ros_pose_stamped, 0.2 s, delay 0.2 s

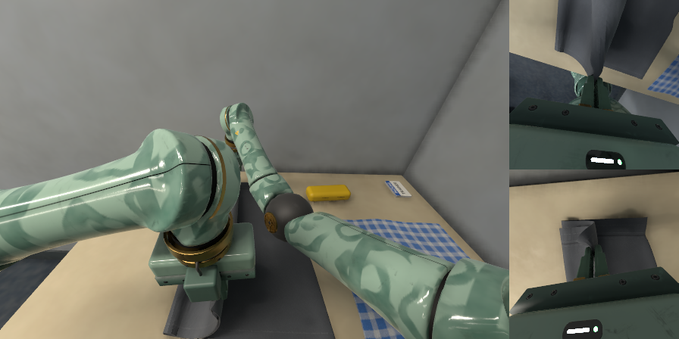R 699 -215 895, 21 -1 -98, -29 -95 -6, 5. L 329 -47 979, -1 -2 -100, -37 -93 2, 4. Base. Head -26 35. Camera 188 -39 1290, 73 -35 -58, -44 -90 0
right_pose: {position: {x: 0.6992, y: -0.2150, z: 0.8953}, orientation: {x: -0.983, y: 0.151, z: -0.103, w: 0.013}}
right_gripper: {position: 0.0049}
left_pose: {position: {x: 0.3287, y: -0.0465, z: 0.9788}, orientation: {x: 0.982, y: -0.186, z: -0.003, w: 0.009}}
left_gripper: {position: 0.0038}
base: {forward: 0.0000, left: 0.0000, turn_left: 0.000}
head: {pan: -0.450, tilt: 0.619}

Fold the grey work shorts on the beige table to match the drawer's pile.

right_pose: {position: {x: 0.6997, y: -0.2146, z: 0.8951}, orientation: {x: -0.983, y: 0.151, z: -0.103, w: 0.013}}
right_gripper: {position: 0.0062}
left_pose: {position: {x: 0.3290, y: -0.0461, z: 0.9788}, orientation: {x: 0.982, y: -0.186, z: -0.003, w: 0.009}}
left_gripper: {position: 0.0060}
base: {forward: -0.0263, left: -0.0705, turn_left: 0.043}
